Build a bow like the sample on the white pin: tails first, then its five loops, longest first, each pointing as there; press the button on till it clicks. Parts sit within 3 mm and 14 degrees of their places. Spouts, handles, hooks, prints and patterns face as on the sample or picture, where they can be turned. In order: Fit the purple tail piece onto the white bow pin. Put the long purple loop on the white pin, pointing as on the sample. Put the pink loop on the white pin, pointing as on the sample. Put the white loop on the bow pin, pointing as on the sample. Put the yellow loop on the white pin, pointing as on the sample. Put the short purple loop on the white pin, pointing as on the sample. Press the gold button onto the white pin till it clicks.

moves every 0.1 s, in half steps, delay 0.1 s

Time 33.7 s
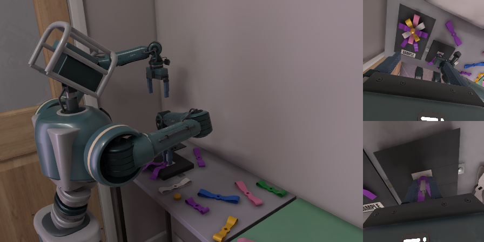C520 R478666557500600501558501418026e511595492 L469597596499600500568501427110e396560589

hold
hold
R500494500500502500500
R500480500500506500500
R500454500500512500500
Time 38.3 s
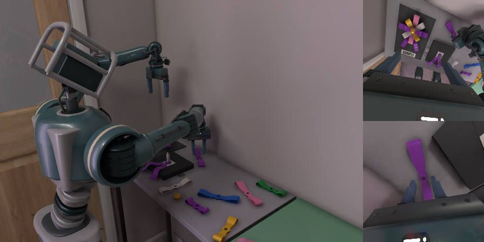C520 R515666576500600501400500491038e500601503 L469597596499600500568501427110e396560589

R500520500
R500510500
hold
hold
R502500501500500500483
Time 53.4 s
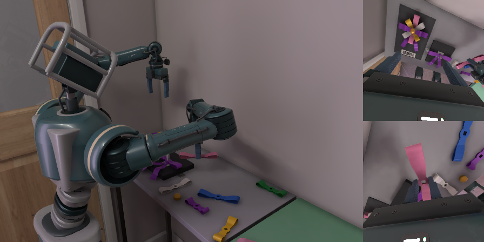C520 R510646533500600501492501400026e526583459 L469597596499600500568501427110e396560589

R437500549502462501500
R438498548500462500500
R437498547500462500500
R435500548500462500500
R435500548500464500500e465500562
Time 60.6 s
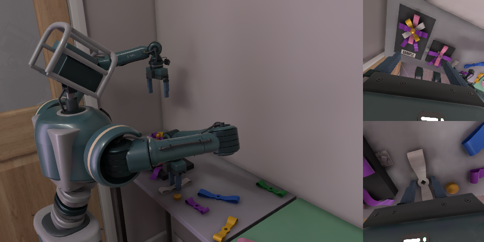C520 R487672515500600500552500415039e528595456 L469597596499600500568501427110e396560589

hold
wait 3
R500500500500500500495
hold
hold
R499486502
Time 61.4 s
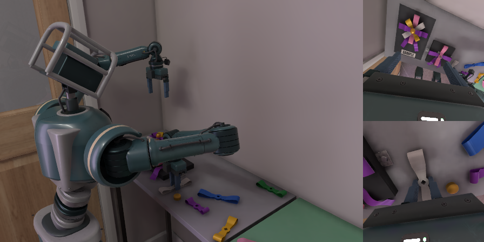C520 R487672515500600500552500415027e528595456 L469597596499600500568501427110e396560589

R499470502500502500500
R497446500500510500500e499464492
R499428502500518500500
R498414509500526500500
R496414520499530502500
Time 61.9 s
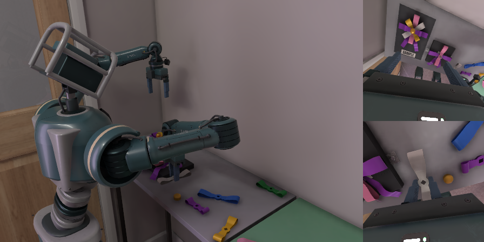C520 R487659515500600501544501410027e528589455 L469597596499600500568501427110e396561589

R491436549499534502500
R484462577498536499500
R479482596498536499500e471482587
R478492603501534498500e463492594
R479498606503534500500e458498590
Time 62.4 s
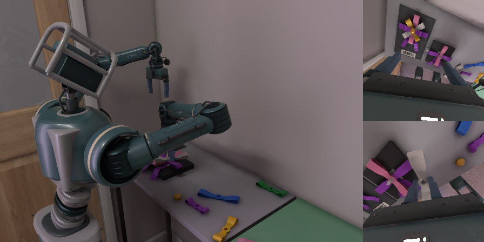C520 R483646532499600500514500401027e523581467 L469597597499600500568501427110e396561589

R480500605502534501500
R482506596502532501500
R484512580501528498500
R491522549501520498500
R498528522503510500500
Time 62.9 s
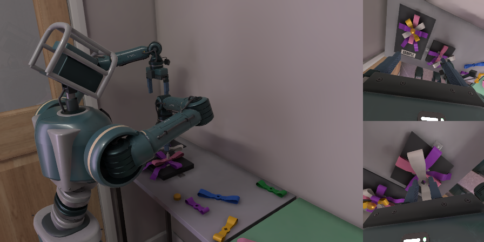C520 R478648557499600500486500401027e511582489 L469597597499600500568501427110e396561589

R501520506502504501500
hold
hold
R501502498
R504504498501500498500
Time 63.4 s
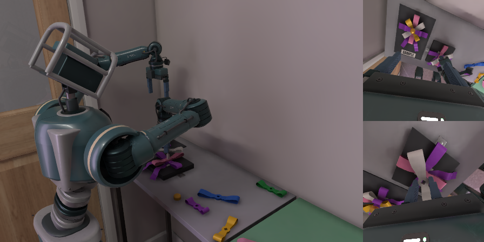C520 R478651558499600500483500401027e510585491 L469597596499600500568501427110e396561589

R504506498
R503508500
R500510500
R500512500
R500512500
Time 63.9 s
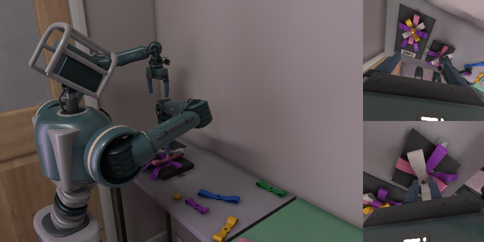C520 R479653558500600501483501402027e510585491 L469597596499600500568501427110e396561589

R500510500
R500510500
R500510500
R500510500
R500510500
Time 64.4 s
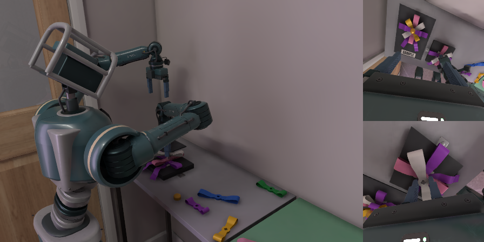C520 R479656558500600501483501401027e510587491 L469597596499600500568501427110e396561589

R500512500
R500512500
R500512500
R500510500
R500510500
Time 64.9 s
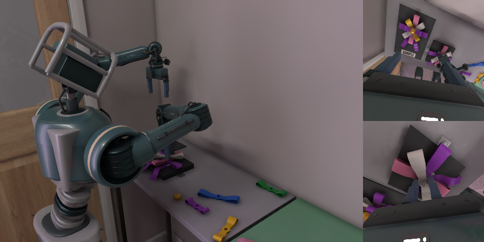C520 R479659558500600501483501402027e510589492 L469597596499600500568501427110e396561589

R500510500
R500510500
R500506500
hold
R500500500
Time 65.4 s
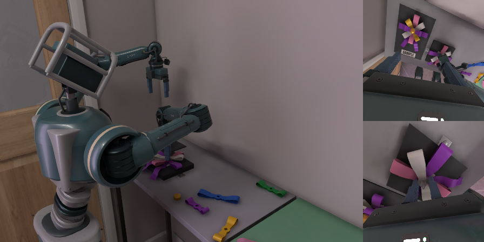C520 R479660558500600501483501402027e511590492 L469597596499600500568501427110e396561589

hold
hold
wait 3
R500500500500500500512
hold
hold
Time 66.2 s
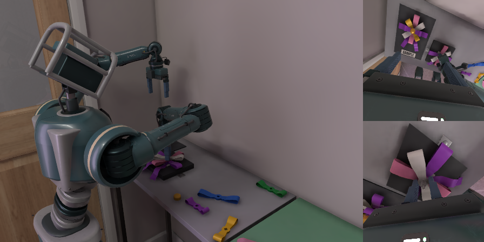C520 R479660558500600501483501402030e510590492 L469597596499600500568501427110e396561589

hold
R500492500500502500500
R499478502500506500500
R500456500500512500500
R501438496500518500500
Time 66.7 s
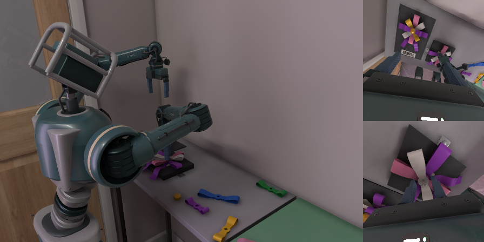C520 R479658558500600501481501402039e510589492 L469597596499600500568501427110e396561589

R508440481500526500500
R518462458500530500500
R530486434500534500500
R538498421500536500500
R541502415499538502500
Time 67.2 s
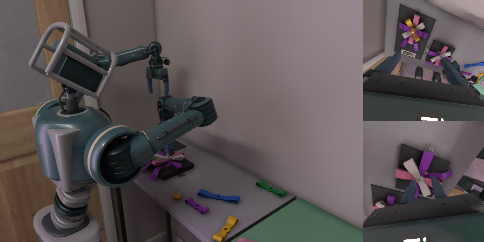C520 R482647550500600501458501409039e515581483 L469597597499600500568501427110e396561589

R540504412499540502500e535490418
R540504412500540500500e530488411
R540504412500540500500e526494410
R542502413499538502500e523500405
R542504413497538500500e517502406
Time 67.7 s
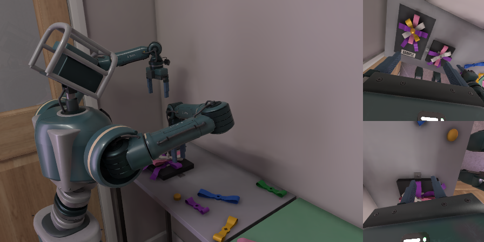C520 R493648527500600502429501430039e525579460 L469597596499600500568501427110e396561589

R542504413498540499500e510506405
R539502413500540500500e505508396
R540502412499540502500
R542502413499540502500
R542504413498538499500
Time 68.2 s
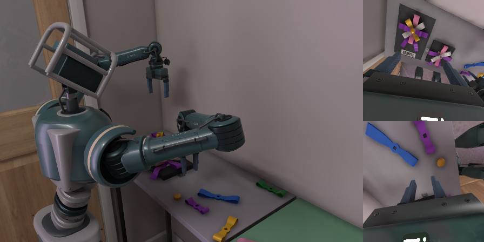C520 R503649504499600502408500460039e527581433 L469597596499600500568501427110e396561589

R542504413498538499500
R539504413498540499500
R540502412499540502500
R542502413499538502500
R542502413498538499500
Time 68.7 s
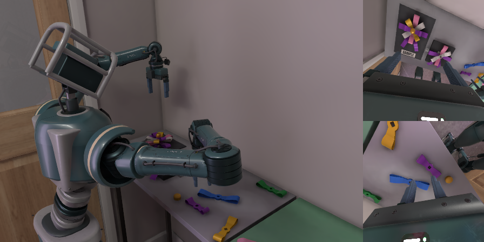C520 R514650480499600502400500495039e520590405 L469597596499600500568501427110e396561589

R542504413498540499500
R539504413498540499500
R538510418498540499500
R533520427499540502500
R527536445499538502500e460530467
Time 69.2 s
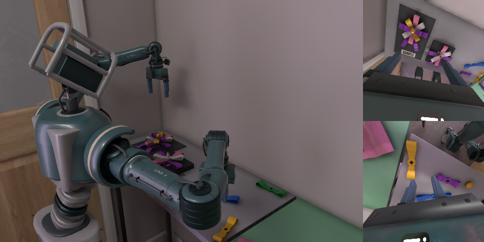C520 R525651458500600502405499531039e505601385 L469597596499600500568501427110e396561589

R519554464498536499500e474524481
R509556482498530499500
R503546493500522500500
R501528498500512500500
R500512500
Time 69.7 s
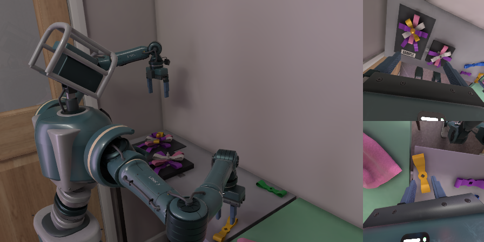C520 R529663449499600502418499557039e498606380 L469597596499600500568501427110e396561589

hold
hold
R500506500
R502514501
R502524501
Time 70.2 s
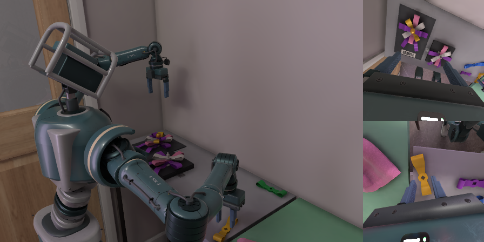C520 R529666449500600502419499559039e498606380 L469597596499600500568501427110e396561589

R503530500
R501528498
R500520500
R500510500
R500504500
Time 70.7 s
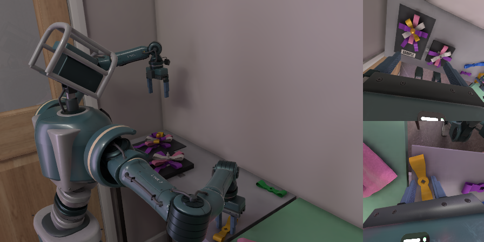C520 R529672449500600502419499559039e499605380 L469597596499600500568501427110e396561589

hold
R500500500498498499484
hold
R499500502500500500500
hold
hold
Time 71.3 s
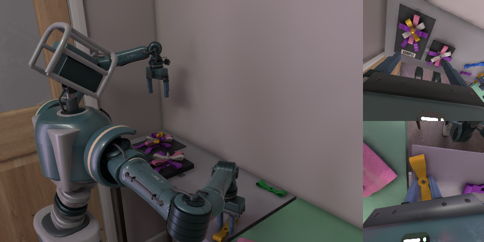C520 R529672449500600501419500558027e500605381 L469597596499600500568501427110e396561589

hold
R500500500500500500495
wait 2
R497486500
R496470502
R499448502500498500500
R500430503500494500500
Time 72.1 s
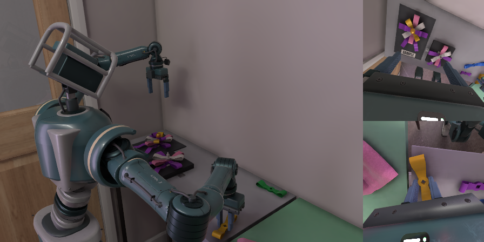C520 R529668449500600501419499558027e499605380 L469597596499600500568501427110e396561589

R495416509500492500500
R488414521500490500500
R477434551500490500500
R466462578499490502500
R456484596499490502500
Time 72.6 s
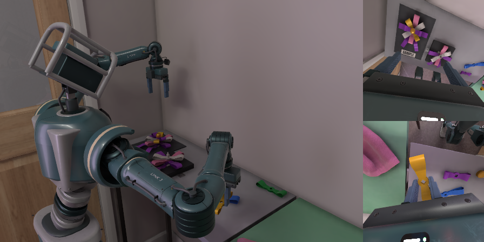C520 R525649456500600502414500552027e503603383 L469597596499600500568501427110e396561589

R451496602500488500500
R450500603503488500500
R451500605503490500500e558450603
R453500606502490501500e551450615
R453500606502490501500e540454622
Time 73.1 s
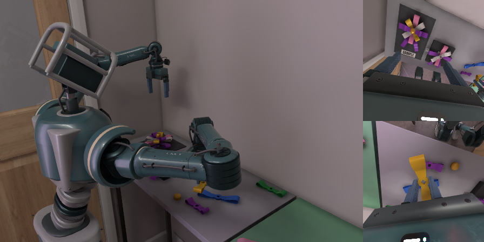C520 R513647483501600501410500543027e520590406 L469597596499600501568501427110e396561589

R451500605502490501500
R451498605503490500500
R451500605502490501500
R451500605500488500500
R453500603500488500500
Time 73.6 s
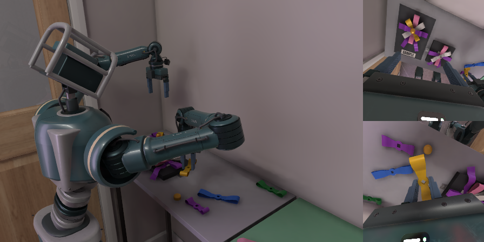C520 R500647511500600500406500534027e527581439 L469597596499600501568501427110e396561589

R453498603503490500500e479490615
R453498603503490500500e470490610
R451498605501490498500
R451498605500490500500
R452500600502490501500
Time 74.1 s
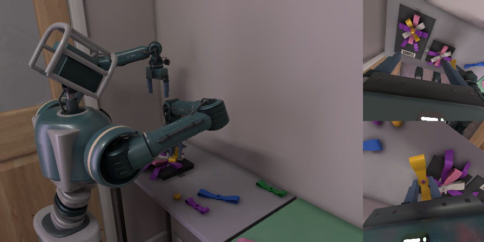C520 R487646539500600500403500525027e521579470 L469597596499600500568501427110e396561589

R457504591502490501500
R464510579501490498500
R480522551501494498500
R492528522
R501520506502498501500
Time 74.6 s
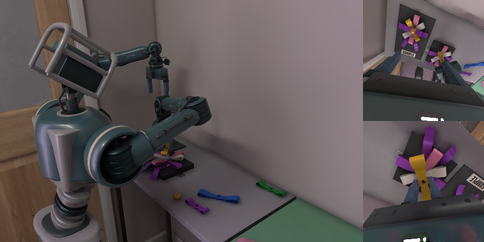C520 R478649558500600500402500517027e510583491 L468597597499600500568501427110e396561589

hold
hold
hold
R503502497
R505504497498500499500
R504508498
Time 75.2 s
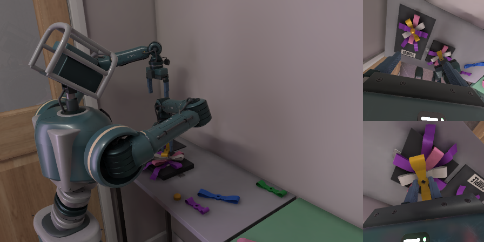C520 R478651558500600501401500517027e510585491 L469597596499600500568501427110e396561589

R503510500
R500510500
R500510500
R498512499
R500512500
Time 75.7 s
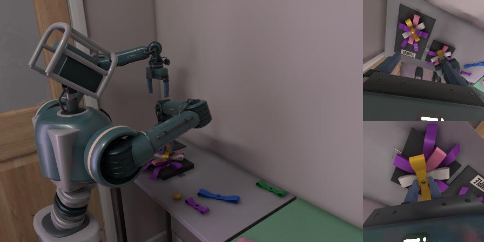C520 R479654558500600500401500517027e510586492 L469597596499600500568501427110e396561589

R500512500
R500510500
R500510500
R500510500
R500512500
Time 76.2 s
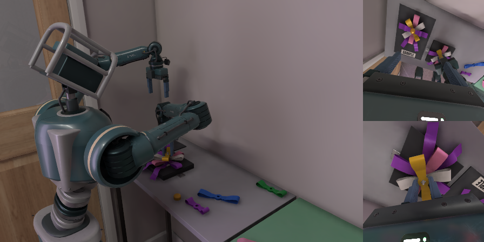C520 R479657558500600500401500517027e510587492 L469597596499600500568501427110e396561589

R500512500
R500508500
R500504500
hold
hold
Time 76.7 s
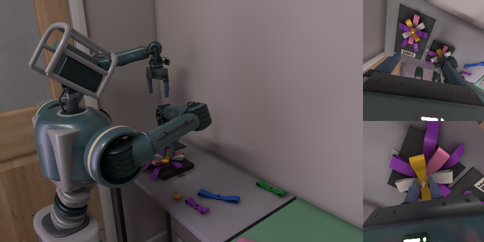C520 R479659558500600500401500517027e510588492 L469597596499600500568501427110e396561589

R500502500500500500512
hold
hold
hold
R498492499500498500500
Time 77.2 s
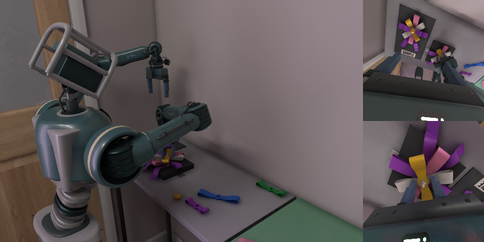C520 R479659558500600500401500517039e510589492 L469597596499600500568501427110e396561589

R497480500500496500500
R500462500500492500500
R502444494500488500500
R509446476500486500500
R519468448500482500500
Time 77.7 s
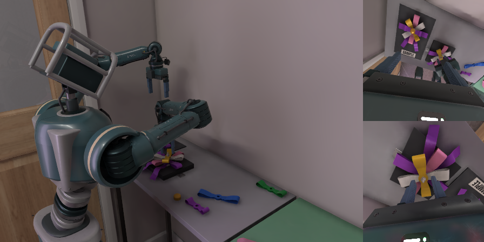C520 R479652557500600500401500511039e510585491 L469597597499600500568501427110e396561589

R529490423500480500500e544480430
R536500408500478500500
R536504401499476502500
R537506396499474502500
R539506398500474500500
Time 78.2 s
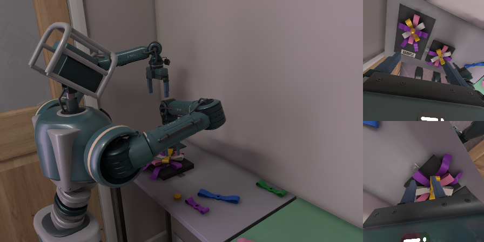C520 R486648538500600501400500492039e521581473 L469597596499600500568501427110e396561589

R539504398500476500500
R538504399497476500500
R539506398497476500500
R539506398499476502500
R539506398500476500500e493514378
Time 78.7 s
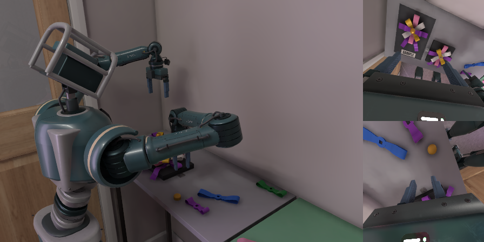C520 R496649511500600501405500470039e528584444 L469597596499600500568501427110e396561589

R538508402498474499500
R537516404498472499500
R530536419499472502500
R522558441499472502500
R514562467498476499500
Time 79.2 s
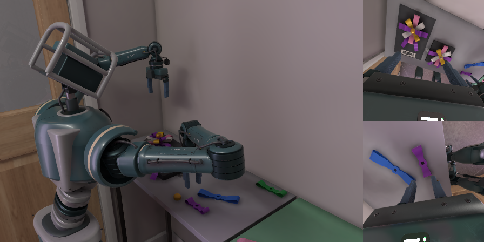C520 R505654485499600502415500448039e523591413 L469597596499600500568501427110e396561589

R506550487498484499500
R503530497
R500512500500498500500
R500502500
hold
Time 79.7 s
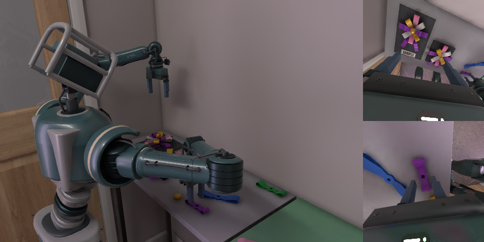C520 R507665481500600501422500437039e522595409 L469597596499600500568501427110e396561589

hold
R502506501
R503514500
R503526500
R503532500
R503528500
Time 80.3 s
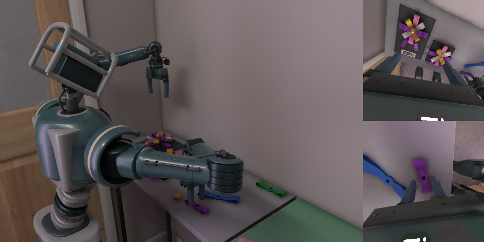C520 R507668481500600501422500437039e522596409 L469597596499600500568501427110e396561589

R500518500
R500508500
R500504500
hold
hold
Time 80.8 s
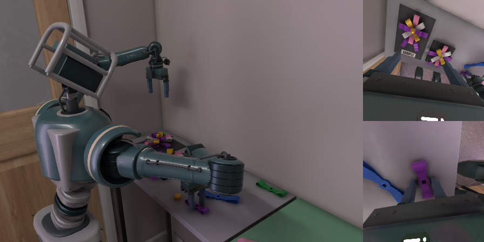C520 R508672481500600501422500438039e523597410 L469597596499600500568501427110e396561589

R500500500500500500484
hold
hold
hold
hold
